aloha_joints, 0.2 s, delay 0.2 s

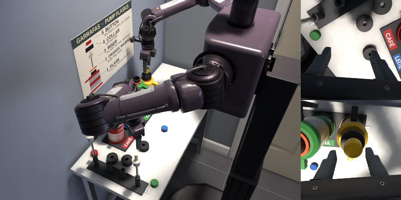R joints 90 46 -112 83 -66 1 118, 534 -288 258, 5 0 -100, 17 -99 1, 50. L joints 78 41 -113 112 -64 -20 -145, 356 152 198, 0 0 -100, 83 -56 0, 69. Torso joints 939. Base. Camera -57 784 1111, 35 -66 -67, -88 -47 0
[1.368, 0.716, -1.975, 1.960, -1.120, -0.343, -2.534, 0.63, 1.568, 0.806, -1.959, 1.456, -1.144, 0.011, 2.058, 0.46, 0.939, 0.000, 0.000, 0.000]

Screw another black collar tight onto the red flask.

[1.234, 0.608, -2.023, 1.666, -0.942, -0.335, -2.718, 0.63, 1.586, 1.000, -1.991, 1.894, -0.966, -0.322, 2.190, 0.46, 0.939, 0.000, 0.000, 0.000]
